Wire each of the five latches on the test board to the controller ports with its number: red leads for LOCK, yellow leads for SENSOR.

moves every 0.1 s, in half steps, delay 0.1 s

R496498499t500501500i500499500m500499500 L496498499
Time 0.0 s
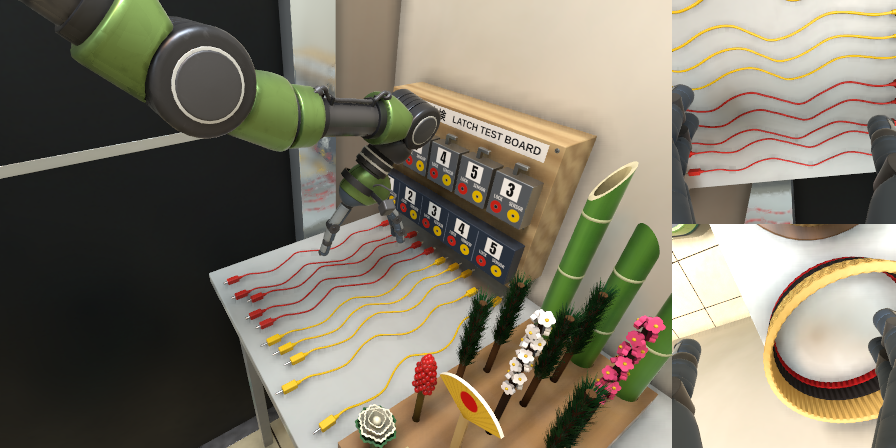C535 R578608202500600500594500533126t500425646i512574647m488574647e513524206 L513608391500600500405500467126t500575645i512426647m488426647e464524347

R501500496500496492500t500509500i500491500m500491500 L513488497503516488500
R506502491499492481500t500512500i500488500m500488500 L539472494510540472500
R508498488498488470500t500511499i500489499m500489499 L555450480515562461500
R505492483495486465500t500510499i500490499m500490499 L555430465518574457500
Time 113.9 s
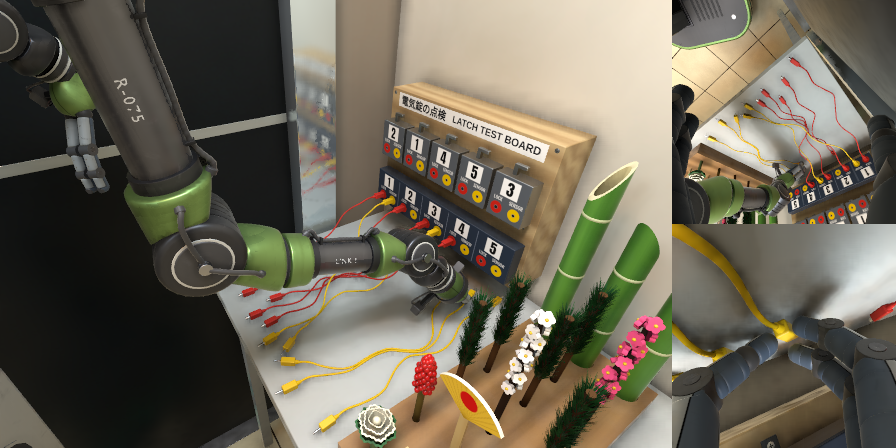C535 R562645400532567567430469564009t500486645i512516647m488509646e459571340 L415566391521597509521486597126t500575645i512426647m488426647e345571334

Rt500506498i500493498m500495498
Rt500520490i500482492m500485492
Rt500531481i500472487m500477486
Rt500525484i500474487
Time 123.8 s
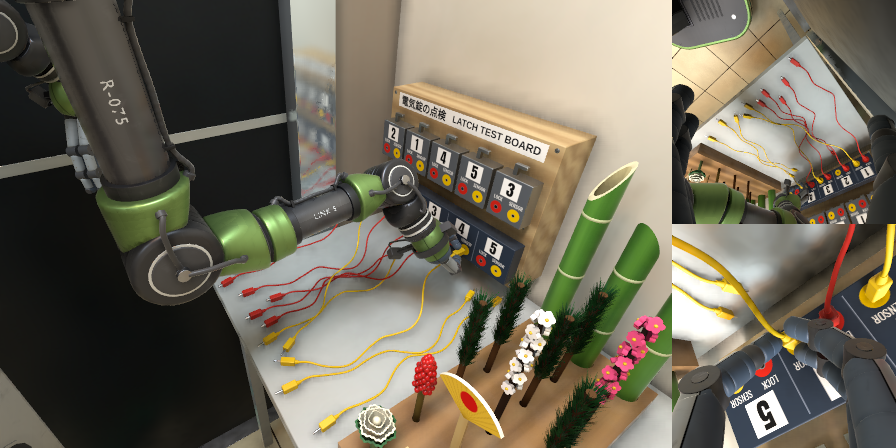C535 R559620396559567545478459589005t500490646i512508647m488515648e451571337 L415566391521597509521486597126t500575645i512426647m488426647e345571334

Rt500507497i500496497m500490497
Ri500495498
R499500498500502500500t500508497i500495498m500489497
Ri500494498
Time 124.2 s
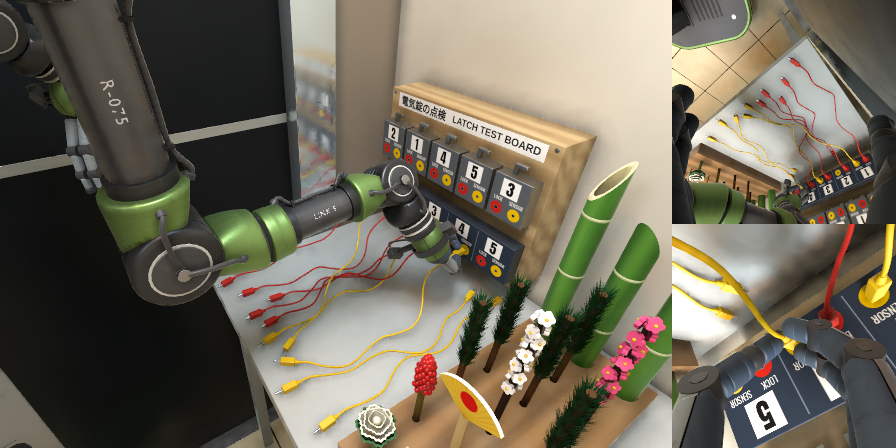C535 R559620396559566546478459589003t500491645i512507646m488514648e451571337 L415566391521597509521486597126t500575645i512426647m488426647e345571334

Rt500509496i500493497m500488496
R501500498
Rt500510495i500492496m500486495
R504500499
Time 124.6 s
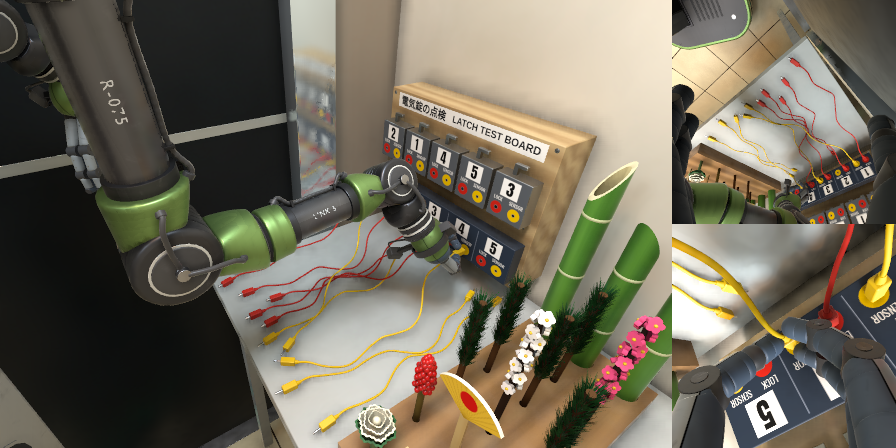C535 R559620396560566545478459589002t500492645i512507646m488514648e451571337 L415566391521597509521486597126t500575645i512426647m488426647e345571334

R508500500t500512495i500491496m500485494
R512500501
R517498505t500513494i500490495m500484493
R521498508
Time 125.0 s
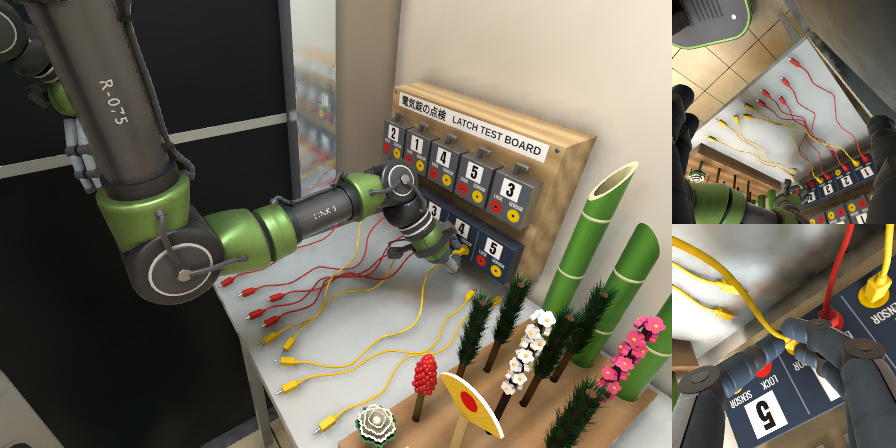C535 R559620396559567545478459589002t500492644i512507646m488515648e452571337 L414566391521597509521486597126t500575645i512426647m488426647e345571333

R522498510t500514493i500488495m500482493
R522498510
R526498511t500510495i500492496m500486495
R526498511t500506498i500495498m500490497
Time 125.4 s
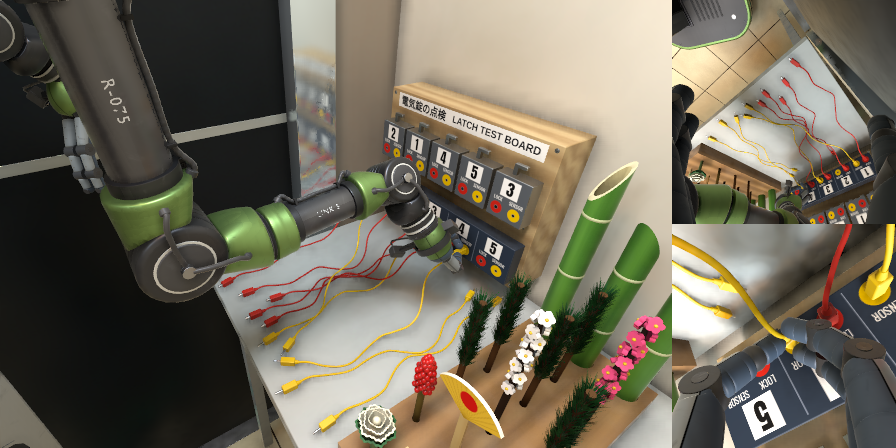C535 R560620396559567545478459589000t500493644i512506646m488513647e453571338 L414566391521597509521486597126t500575645i512426647m488426647e345571333

R526498511t500504499i500497499m500492498
hold
hold
R513498506
R504498499t500504499i500498499
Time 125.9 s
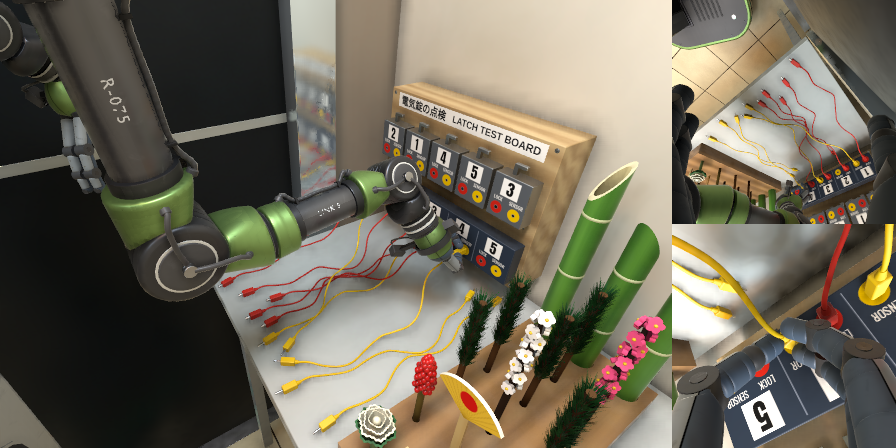C535 R560620396559567545478460589001t500491644i512506646m488513647e454571338 L414566391521597509521486597126t500575645i512426647m488426647e345571333

R502498499t500501500i500501500m500495498
Rt500495501i500507501m500501499
Rt500490501i500510501m500504499
R504498501t500490501i500510501m500505500
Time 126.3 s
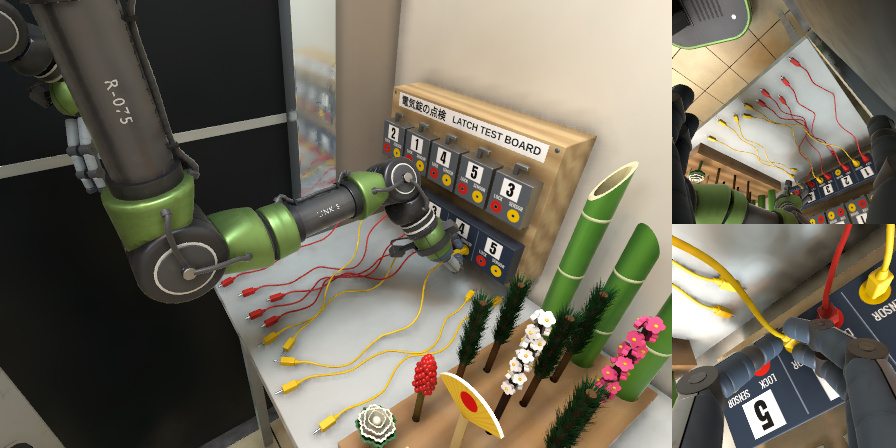C535 R560620396559567545478459589006t500489645i512510646m488513647e453571337 L415566391521597509521486597126t500575645i512426647m488426647e345571334

Ri500508500m500504500
Rt500498500i500504500
Ri500501500
hold
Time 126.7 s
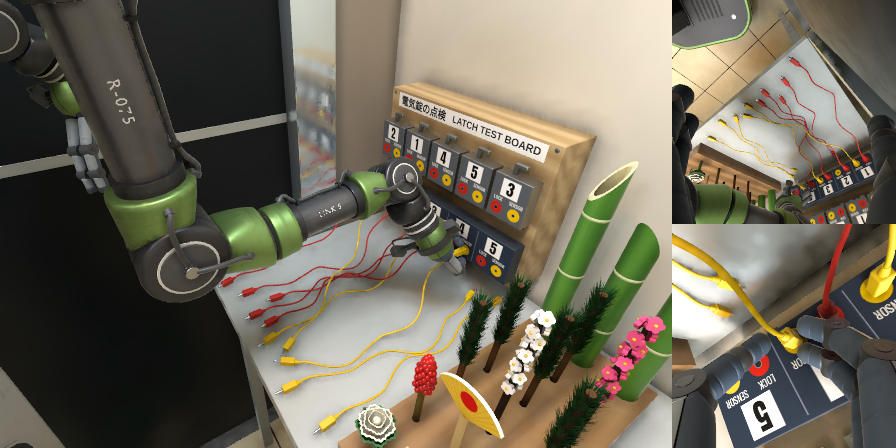C535 R561620397560567545478459589020t500481646i512518647m488517647e453571338 L415566391521597509521486597126t500575645i512426647m488426647e345571334

Ri500499500
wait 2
R491494494
R482486489t500499500i500501500m500502500
R470472481
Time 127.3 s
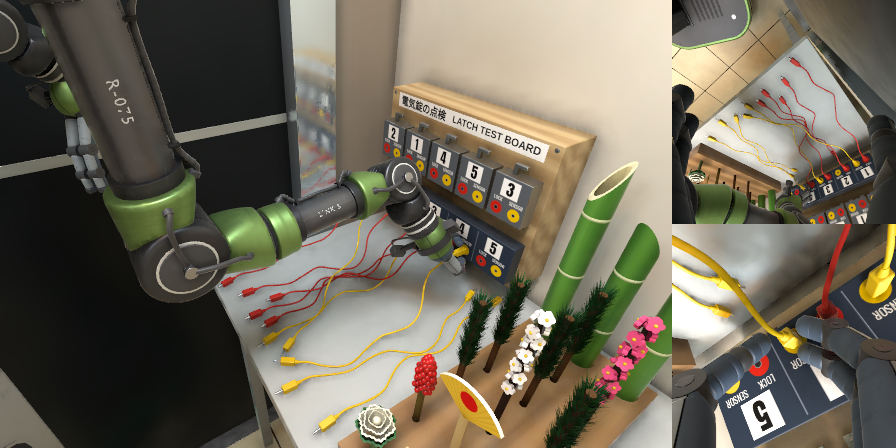C535 R561620396560567545478459589019t500481646i512518647m488517647e453571338 L415566391521597509521486597126t500575645i512426647m488426647e345571334

R458458478
R440454484499496498500t500499500i500501500
R423456500495492495500
R403472529489486493500
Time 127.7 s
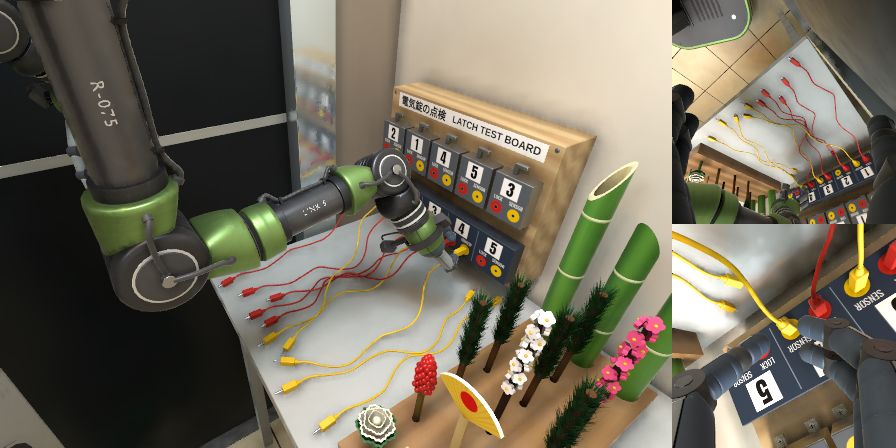C535 R552613393559567545477460589022t500480646i512519647m488519647e444571331 L415566391521597509521487597126t500575645i512426647m488426647e345571334

R386488560486482490500
R376500580483478487500
R375508586483478487500
R396518584485480488500
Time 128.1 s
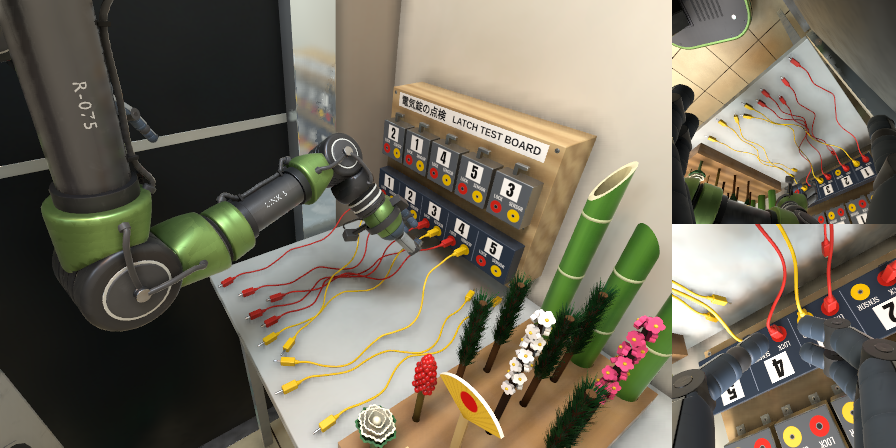C535 R532611404559567545465470589023t500480646i512519647m488519647e442570324 L415566391521597509521486597126t500575645i512426647m488426647e345571334

R427536577488482491500
R478558566493488494500
R519578559
R546588550
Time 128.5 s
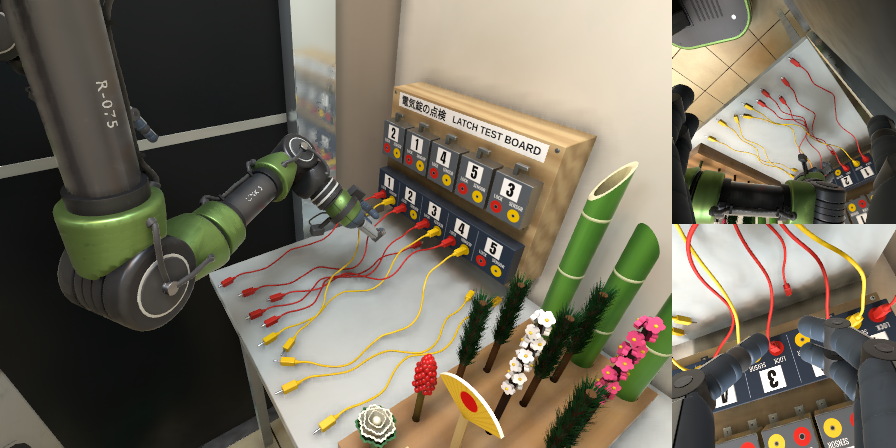C535 R521616416559566546456478587023t500480646i512519647m488519647e446571326 L415566391521597509521486597126t500575645i512426647m488426647e345571334

R558590545
R559578541
R558564537
R555548534
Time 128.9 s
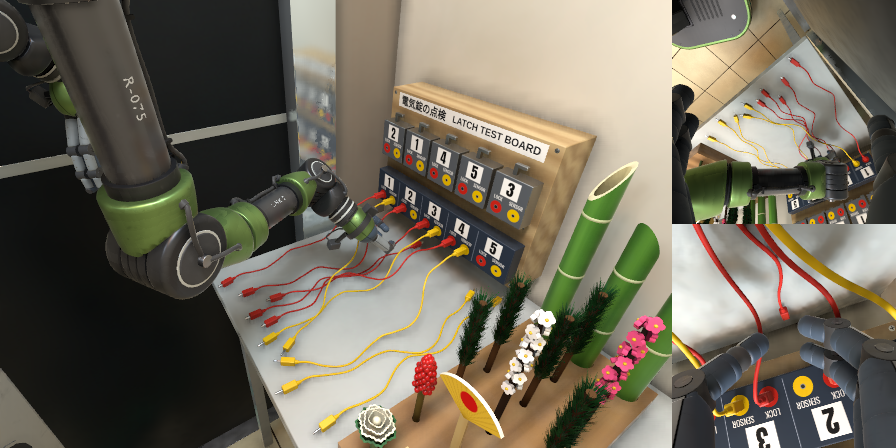C535 R530632425559566547455478587023t500480646i512519647m488519647e452571339 L415566391521597509521486597126t500575645i512426647m488426647e345571334

R548534528
R532520519
R514508508
hold
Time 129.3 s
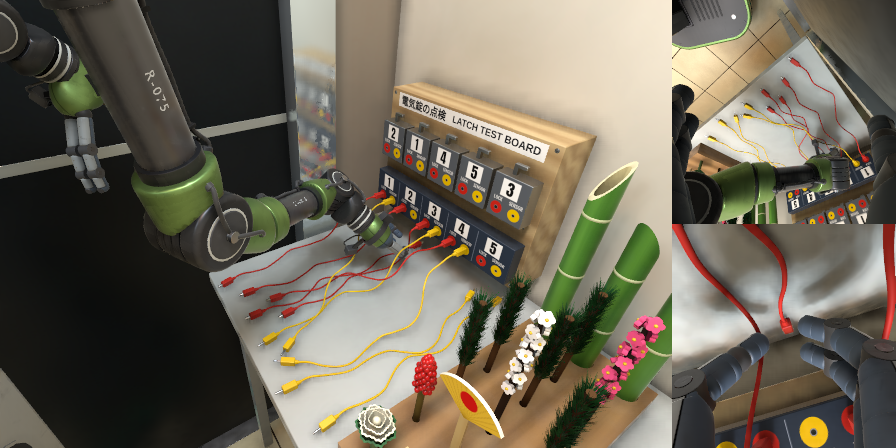C535 R539639430558566547456478587022t500480645i512519647m488519647e458570349 L415566391521597509521486597126t500575645i512426647m488426647e345571333

Rm500499500
hold
hold
hold
